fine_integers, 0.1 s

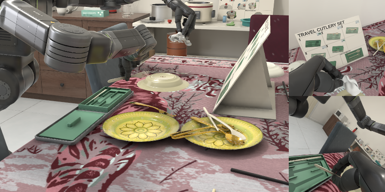R 377 -34 839, -4 31 -95, -34 89 30, 0, tips 15 41 123, 24 53 125, 6 54 124, -10 42 56, -22 41 51. L 579 153 954, -13 -41 -90, -95 30 0, 0, tips 16 -38 126, 25 -50 126, 7 -48 126, -10 -43 56, -22 -42 51. Base. Camera 479 -1302 1197, -3 95 -32, 100 3 -1
37656,-3411,83856,-5431,30420,4936,0,1529,4109,12274,2351,5330,12465,647,5449,12411,-979,4202,5619,-2169,4144,5137,57929,15279,95410,16304,-22335,3685,0,1613,-3833,12586,2455,-4957,12552,688,-4757,12591,-1037,-4291,5614,-2193,-4168,5101,0,0,0

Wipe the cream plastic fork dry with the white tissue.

39697,-3236,84196,-7577,30293,3469,0,1691,5154,11928,2197,4662,12186,581,4773,12057,-990,4187,5630,-2112,4099,5168,57933,15280,95396,16299,-22335,3687,0,1581,-5217,12168,2215,-4260,12254,550,-4247,12268,-1047,-4302,5578,-2127,-4102,5125,0,-8,1
